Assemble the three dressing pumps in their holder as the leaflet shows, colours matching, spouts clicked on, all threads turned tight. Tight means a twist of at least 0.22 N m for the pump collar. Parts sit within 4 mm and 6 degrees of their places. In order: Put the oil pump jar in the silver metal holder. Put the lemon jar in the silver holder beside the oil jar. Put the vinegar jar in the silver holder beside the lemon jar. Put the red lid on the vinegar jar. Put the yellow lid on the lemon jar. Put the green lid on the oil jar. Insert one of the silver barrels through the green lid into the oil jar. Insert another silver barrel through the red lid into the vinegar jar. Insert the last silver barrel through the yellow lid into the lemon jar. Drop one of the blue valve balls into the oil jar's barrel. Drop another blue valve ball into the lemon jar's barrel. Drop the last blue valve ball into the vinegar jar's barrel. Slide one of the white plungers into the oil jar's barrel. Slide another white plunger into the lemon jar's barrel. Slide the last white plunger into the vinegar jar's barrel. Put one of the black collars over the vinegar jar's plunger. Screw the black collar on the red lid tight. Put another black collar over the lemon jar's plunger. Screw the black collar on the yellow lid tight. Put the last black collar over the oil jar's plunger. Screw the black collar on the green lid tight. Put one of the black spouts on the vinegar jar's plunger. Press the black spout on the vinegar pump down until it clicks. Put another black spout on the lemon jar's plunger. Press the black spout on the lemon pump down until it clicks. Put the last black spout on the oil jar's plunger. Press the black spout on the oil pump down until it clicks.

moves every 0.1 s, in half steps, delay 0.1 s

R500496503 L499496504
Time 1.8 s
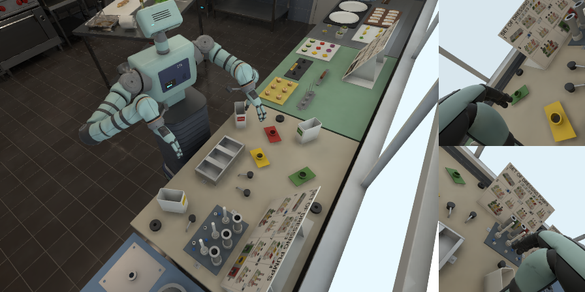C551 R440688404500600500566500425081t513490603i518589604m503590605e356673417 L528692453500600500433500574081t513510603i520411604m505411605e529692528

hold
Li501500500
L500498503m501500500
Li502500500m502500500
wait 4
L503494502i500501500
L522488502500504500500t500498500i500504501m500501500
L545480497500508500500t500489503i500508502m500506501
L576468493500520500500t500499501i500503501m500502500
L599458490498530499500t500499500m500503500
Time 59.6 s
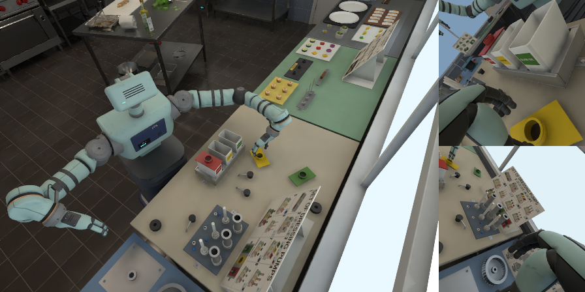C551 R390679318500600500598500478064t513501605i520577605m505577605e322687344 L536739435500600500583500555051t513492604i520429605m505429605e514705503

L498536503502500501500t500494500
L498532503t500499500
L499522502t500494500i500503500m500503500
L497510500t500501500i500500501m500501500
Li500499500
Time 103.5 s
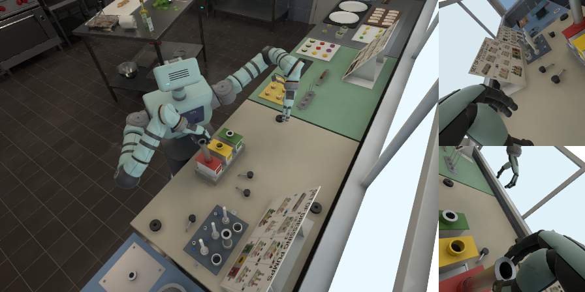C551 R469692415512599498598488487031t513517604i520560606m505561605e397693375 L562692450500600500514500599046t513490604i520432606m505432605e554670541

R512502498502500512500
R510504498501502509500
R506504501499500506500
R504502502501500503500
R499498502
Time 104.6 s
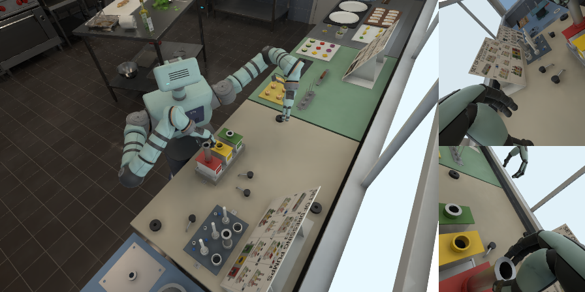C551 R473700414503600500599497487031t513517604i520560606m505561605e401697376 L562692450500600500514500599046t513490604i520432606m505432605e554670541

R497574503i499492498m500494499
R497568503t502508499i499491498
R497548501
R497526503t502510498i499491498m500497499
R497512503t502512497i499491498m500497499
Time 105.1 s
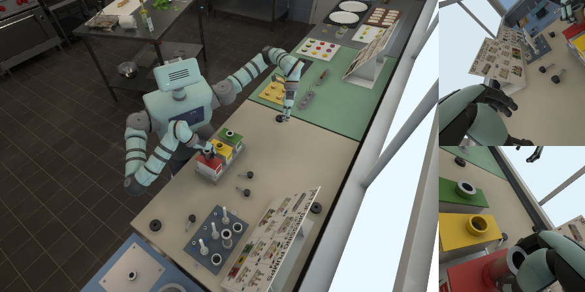C551 R473717414502600500599498487021t513522604i520557605m505554604e399711376 L562692450500600500514500599046t513490604i520432606m505432605e554670541

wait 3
R497498501500500500500
hold
R497498501
hold
R497496501
hold
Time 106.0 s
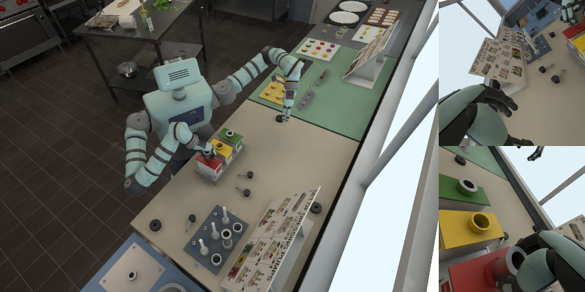C551 R473718414502600499599498486021t513522604i520557605m505554604e399711377 L562692450500600500514500599046t513490604i520432606m505432605e554670541

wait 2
R497498501t502508498i500493498
R497500501t500502500i500498500m500499500
R497502503t500499500i500501500m500501500
Rt500499500i499502500m500502500
R497502501501498503500t500499500i500503500m500503500
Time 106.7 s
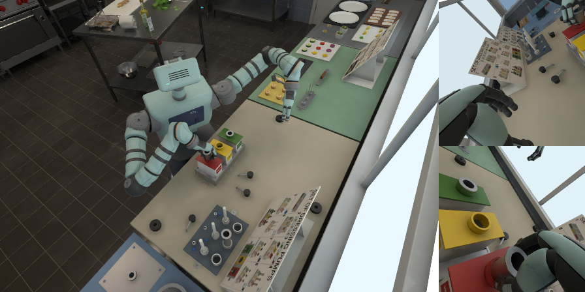C551 R473718414502600499599498486023t512520604i520557605m505554604e399711377 L562692450500600500514500599046t513490604i520432606m505432605e554670541

Rt500498500i500503500m500503500
Rt500494500i500508501m500507501
Rt500489500i500514501m500511501
Rt501490500i501515501m500510501
Rt501495500i500505500m500508501
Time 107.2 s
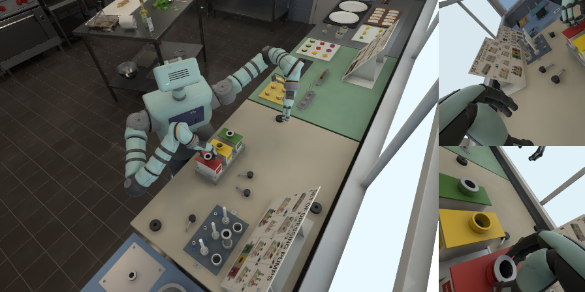C551 R473718414501600500599499487042t512512605i520568606m505564605e399711377 L562692450500600500514500599046t513490604i520432606m505432605e554670541

Rt500499500i500499500m500503500
Rt500501500
Ri500498500
R497494501t500501500
hold
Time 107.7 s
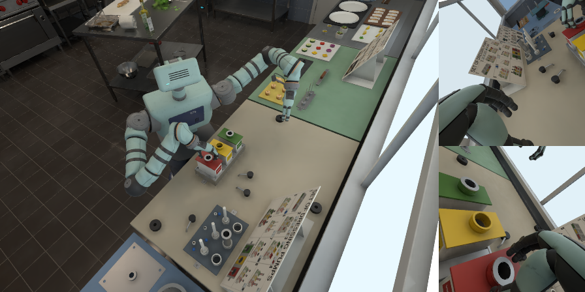C551 R473719414501600500599499487047t513509605i520569606m506569605e399711377 L562692450500600500514500599046t513490604i520432606m505432605e554670541

R497494501
R497494501
hold
hold
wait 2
R498476499500502500500t500496500i500504500m500504500
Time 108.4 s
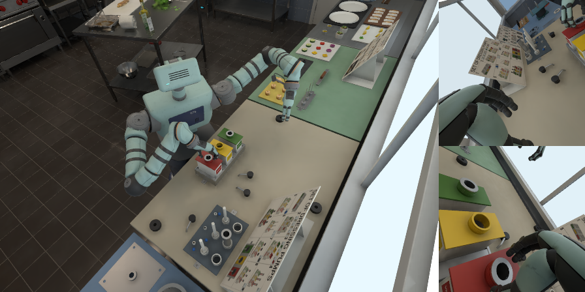C551 R473718414501600500599499487047t513510605i520569606m506569605e399710376 L562692450500600500514500599046t513490604i520432606m505432605e554670541

R500454489t500495500i500505500m500505500
R506454455500504500500t500496500e497482497
R516462418500506500500e494504499
R521476394500508500500e496516500
R522488383498508499500e501524503
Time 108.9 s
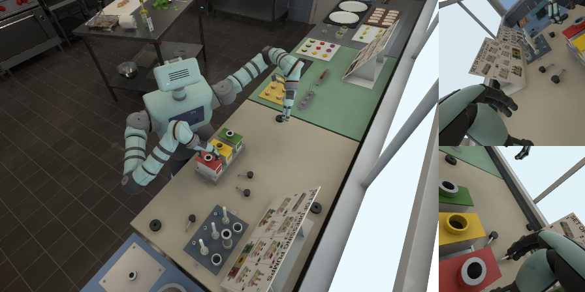C551 R476708401501600500599500484056t513505605i520574606m506574605e399706376 L562692450500600500514500599046t513490604i520432606m505432605e554670541

R523496379498508499500e511526505
R523498379498510499500e519518506
R523500379498512499500e527512507
R523500379496512498500e534504508
R523502379496512498500e540494508
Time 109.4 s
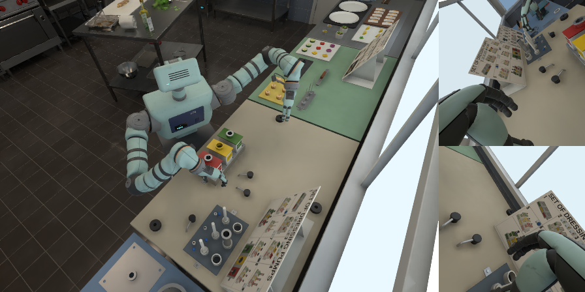C551 R482708371500600501597500476056t513505605i520574606m506574605e403710377 L562692450500600500514500599046t513490604i520432606m505432605e554670541

R522504381497512501500e546484509
R520506391496510500500
R519506404496508498500
R515506419496506498500
R510506435
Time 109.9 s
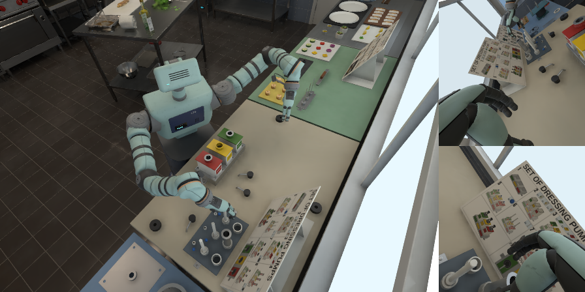C551 R489709340500600502595501467056t513505605i520574606m506574605e415703379 L562692450500600500514500599046t513490604i520432606m505432605e554670541

R507504453496504500500
R504502469
R500500485
hold
hold
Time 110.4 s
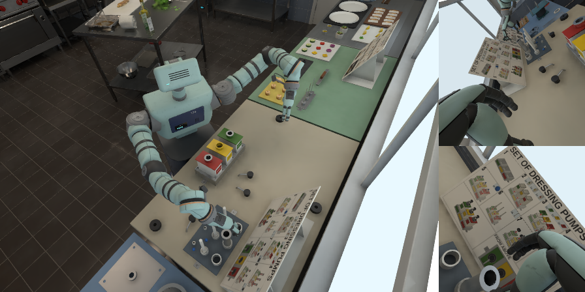C551 R492711327499600501594501465056t513505605i520574606m506574605e422694382 L562692450500600500514500599046t513490604i520432606m505432605e554670541

hold
R497508503t500505500i500497500m500495500
R497520503499502497500
R497532501t500504500
R497538501i500497500
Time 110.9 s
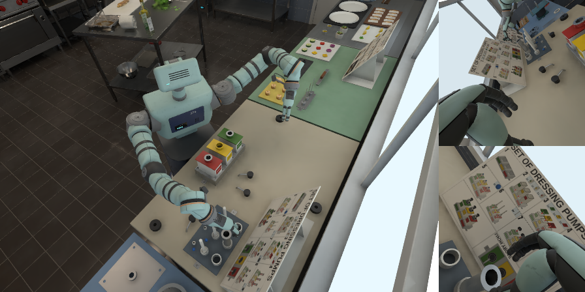C551 R492714327500600500593500465050t513508605i520572606m505570605e421697381 L562692450500600500514500599046t513490604i520432606m505432605e554670541

R497532503t500503500i500500499m500498500
R497522503t500507499i500498499m500496499
R497510503t500501500i501500500m500499500
Rt500498500i500499500m500502500
Rt500496500
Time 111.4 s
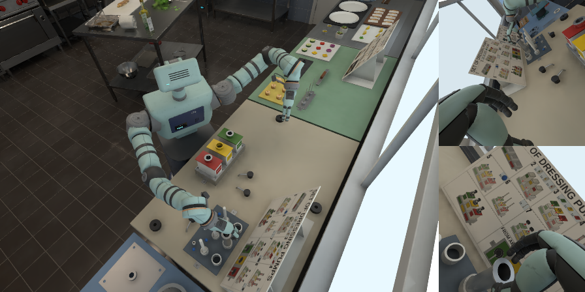C551 R492722327501600500593499464042t513513604i520570605m505567605e420703381 L562692450500600500514500599046t513490604i520432606m505432605e554670541

Ri500499500m500501500
Rt500503500i500497500m500497500
R497498503t500505500i500495500m500495500
R497500503t500505500i500495500m500495500
Rt500504500i500495500m500495500
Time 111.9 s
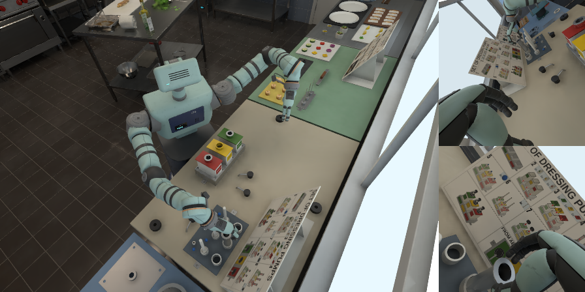C551 R492722327501600500593499464038t513514604i520565605m505564605e419703381 L562692450500600500514500599046t513490604i520432606m505432605e554670541

R495500502t500504500i500495500m500495500
Rt500504500i500495500m500495500
Rt500499500i500495500m500501500
Rt500504500i500499500m500499500
Rt501510498i499498499m500496499
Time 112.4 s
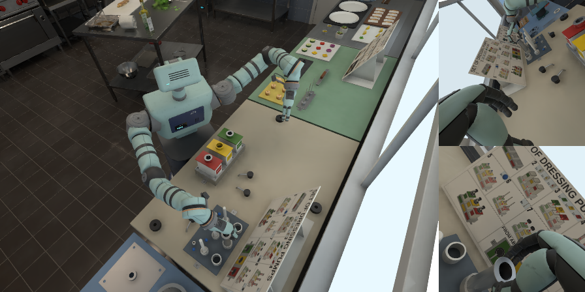C551 R492722327501600500593499464034t513515605i520560605m505562605e419704381 L562692450500600500514500599046t513490604i520432606m505432605e554670541

R497492503t501509498m500497499
R497472503t500506499
R498446504498498499500t500506499i500496499m500497499
R501416513498496499500t500508499m500496499
R503396528499492497500t501510499i500495500m500495499
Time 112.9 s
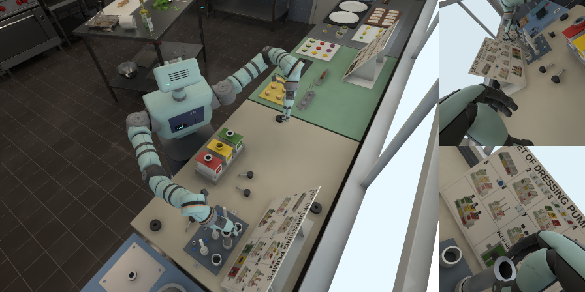C551 R492714328501600499594499465032t513517604i520561605m505561605e420700381 L562692450500600500514500599046t513490604i520432606m505432605e554670541

R511396550500486496500t501511498i499495499
R517406572498484495500t501512497i499493499m500494498
R521422589498482495500
R522438601501480494500t501513497i499492498m500492498
R522448607501478494500m500493498
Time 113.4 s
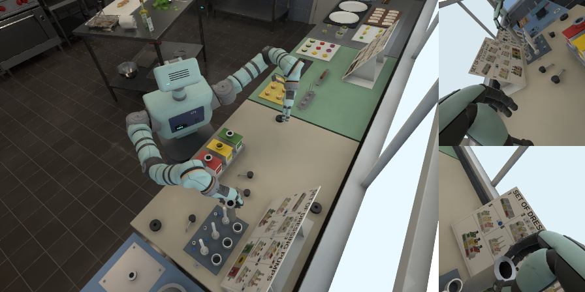C551 R498688348506600498598494481030t513517604i520561605m505560605e424690383 L562692450500600500514500599046t513490604i520432606m505432605e554670541

R517456612501476494500
R511466616501474492500
R504474617504472491500
R495480619504470491500
R486486620503470493500
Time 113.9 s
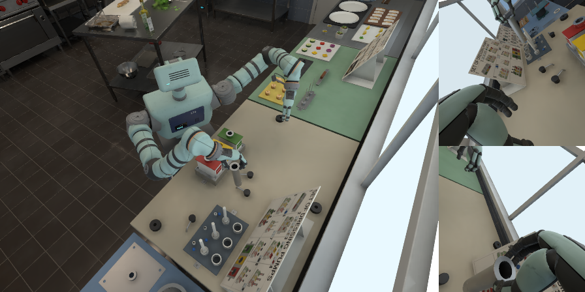C551 R502680380514599500599486506030t513517604i520560605m506560605e424693383 L562692450500600500514500599046t513490604i520432606m505432605e554670541

R474492617503470493500
R464496615506472492500
R454498613505474493500e493524497
R445500609504476495500e493522497
R439504602506478496500e487518495
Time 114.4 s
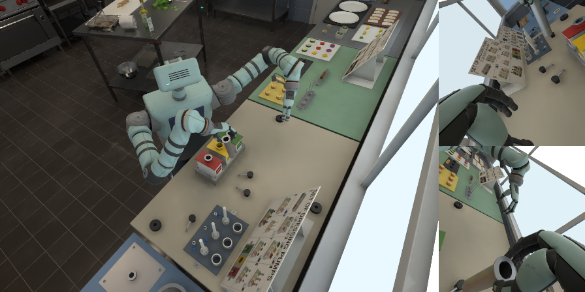C551 R493679409520598505594479528030t513517604i520560605m506560605e422698382 L562692450500600500514500599046t513490604i520432606m505432605e554670541

R438512593505482498500e483516493
R446522575e485518494
R458530554
R473532532
R487528514502498501500
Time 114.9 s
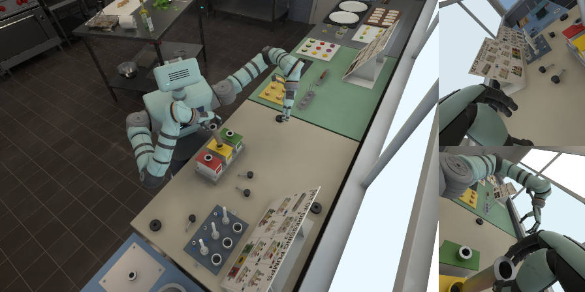C551 R480685429522597508590477536030t513517604i520560605m506560605e418701380 L562692450500600500514500599046t513490604i520432606m505432605e554670541

R493516506
hold
hold
hold
R497502501502500496500
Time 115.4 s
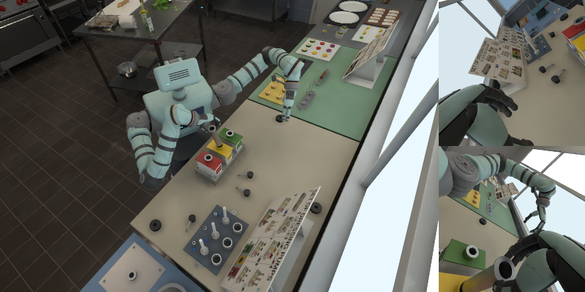C551 R480688430521597509590477537030t513517604i520560605m506560605e417705380 L562692450500600500514500599046t513490604i520432606m505432605e554670541

R498504499504500495500
R496504498
R496506500
R496504500
R496502500
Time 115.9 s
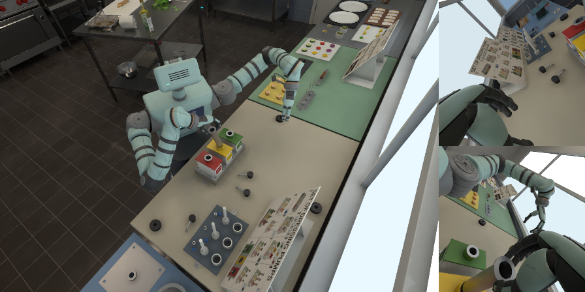C551 R480691430523597511590474536030t513517604i520560605m506560605e416709380 L562692450500600500514500599046t513490604i520432606m505432605e554670541

R497500501497500503500
R503500503497500507500
R508498506496500509500
R510498507495500513500
R512498507494500515500e519472506
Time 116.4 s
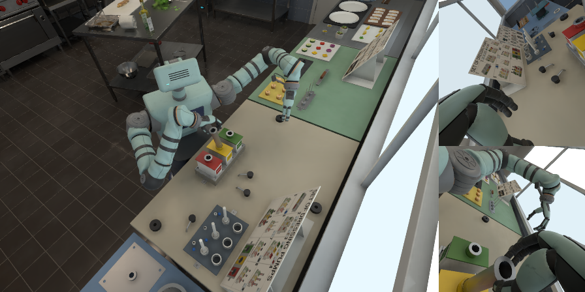C551 R481691431515599508591483537030t513517604i520560605m506560605e418704380 L562692450500600500514500599046t513490604i520432606m505432605e554670541

R514500508495500513500
R514502508495502513500
R512504507495500511500
R508504508494500508500
R507504505496500505500
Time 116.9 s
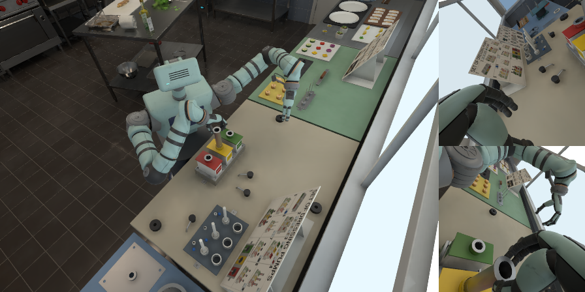C551 R485693432503600502593496537030t513517604i520560605m506560605e423697382 L562692450500600500514500599046t513490604i520432606m505432605e554670541

R503500503499500502500
hold
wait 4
R496496498
hold
hold
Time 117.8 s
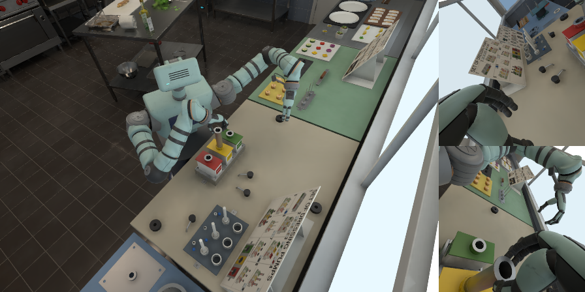C551 R486694432502600502593497537030t513517604i520560605m506560605e423697382 L562692450500600500514500599046t513490604i520432606m505432605e554670541

hold
R497516503
R497540503499500502500
R497560503e498560504
R499572502e497576507
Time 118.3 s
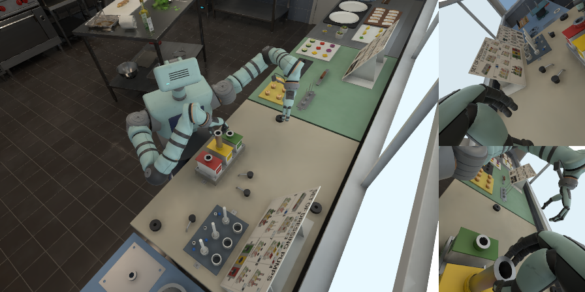C551 R486700432501600502593498537030t513517604i520560605m506560605e423700382 L562692450500600500514500599046t513490604i520432606m505432605e554670541

R498572504e494574508
R497566503497500501500e492566509
R497548503
R497526503
R497510501
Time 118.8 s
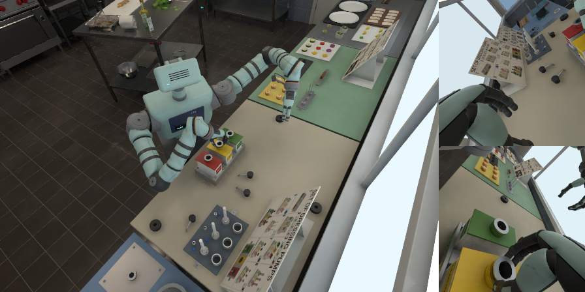C551 R486718433501600501593499537030t513517604i520560605m506560605e421719385 L562692450500600500514500599046t513490604i520432606m505432605e554670541

R497500501t502514498
hold
hold
R497500501t501512498i499494499m500495499
Rt500504499i500498500m500498500
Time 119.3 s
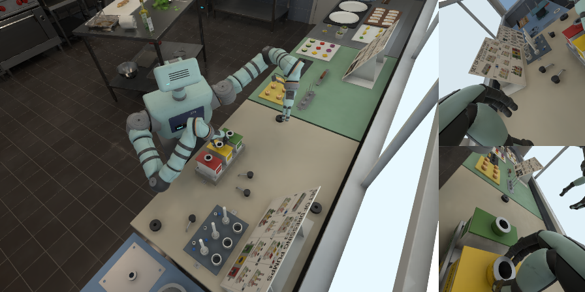C551 R486719433501600501593499537030t513517605i520560605m506560605e421719385 L562692450500600500514500599046t513490604i520432606m505432605e554670541

Rt500499500i500501500m500501500
R497496501t500499500i500501500m500501500
Rt500499500i500502500m500502500
R497494501t500498500i500502500m500502500
Rt500495500i500505500m500505500
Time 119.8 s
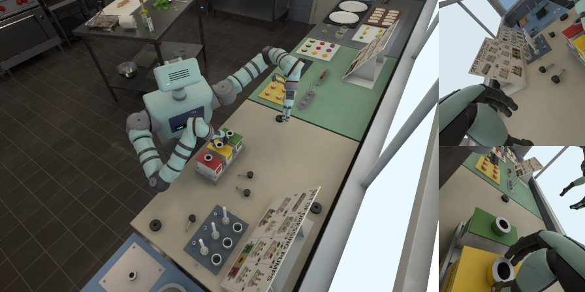C551 R486718433501600501593499537035t513514605i520563605m506562605e421719385 L562692450500600500514500599046t513490604i520432606m505432605e554670541

Rt500495500i500505500m500506500
Ri500504500
Rt500499500
R496494498m500501500
R496476498500506500500i500501500
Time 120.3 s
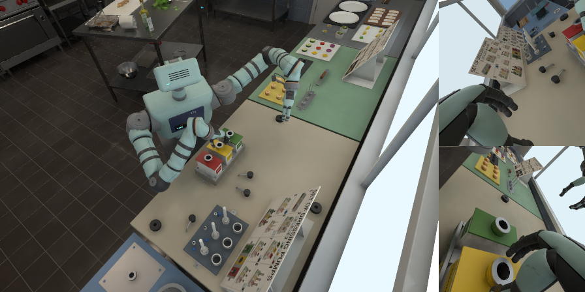C551 R486718433501600501593499537045t513510605i520568605m506568605e421719385 L562692450500600500514500599046t513490604i520432606m505432605e554670541

R496456490500518500500
R496456459500542500500e480446481
R495464426500566500500e461444475
R493474405500580500500e450442474
R492484397500584500500e450444479
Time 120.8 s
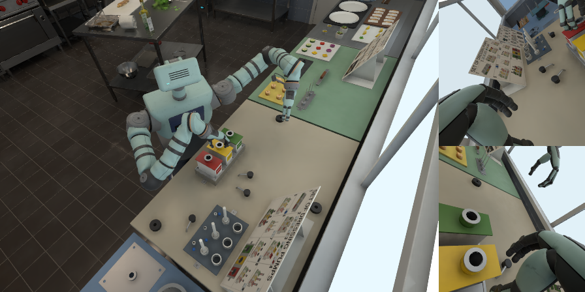C551 R485709418501600501600500491046t513510605i520568605m506568605e413703379 L562692450500600500514500599046t513490604i520432606m505432605e554670541

R494492402498584499500e461442485
R495496411498584499500e473438493
R496498418497584501500e485434500
R494504423497584501500e495434507
R495512426500586500500e504438510
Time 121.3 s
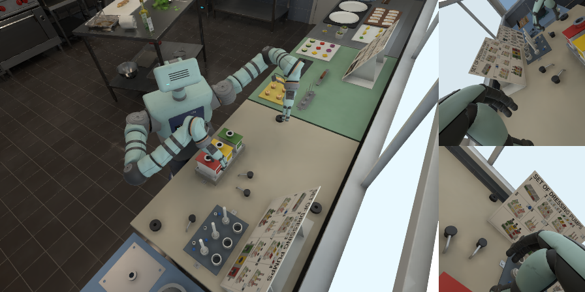C551 R485708395500600500568500427046t513510605i520568605m506568605e406689377 L562692450500600500514500599046t513490604i520432606m505432605e554670541

R495520426500586500500e516448513
R494536423497584501500e527466514
R494550421497582501500
R495566424499572502500
R493576430498556499500
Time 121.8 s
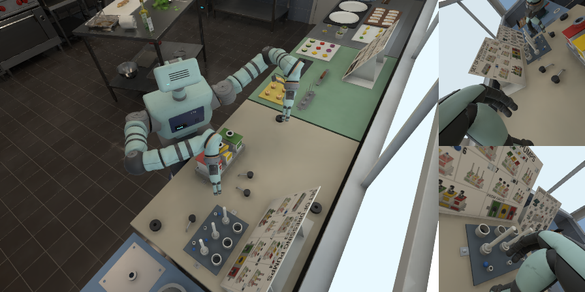C551 R484721371500600501488501401046t513510605i520568605m506568605e412677381 L562692450500600500514500599046t513490604i520432606m505432605e554670541

R494572443498540499500
R496562459500524500500e520548498
R497546472498514499500e514544497
R496532483498508499500
R497516492
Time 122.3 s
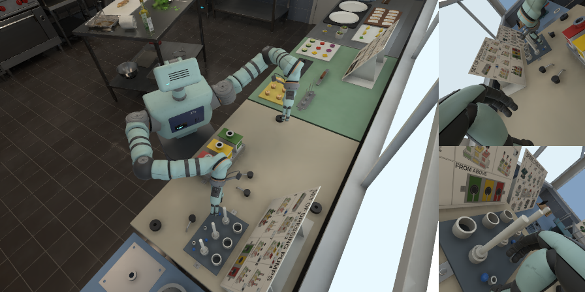C551 R483736360500600500465500406046t513510605i520568605m506568605e416686380 L562692450500600500514500599046t513490604i520432606m505432605e554670541

hold
R497500501500500500500
R497498501
hold
R497498503t500503500i500497500m500497500
R498510504t500508500i500491500m500492500
R499524502t500509500i500491500m500491500
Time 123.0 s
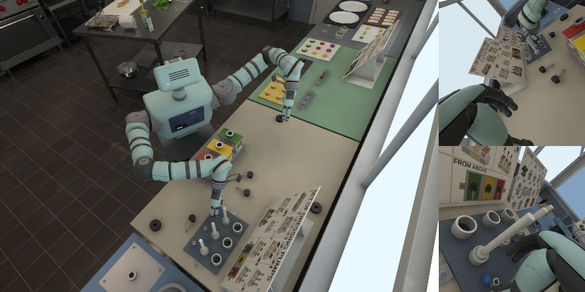C551 R483738359500600500465500406043t513511605i520567605m506567605e416688380 L562692450500600500514500599046t513490604i520432606m505432605e554670541

R499534502t500505499i500498500m500498500
R499540502t500501500i500499500m500499500
R497536501t500504500i500496500m500496500
R497524501
R497512503t500501500i499500500m500499500
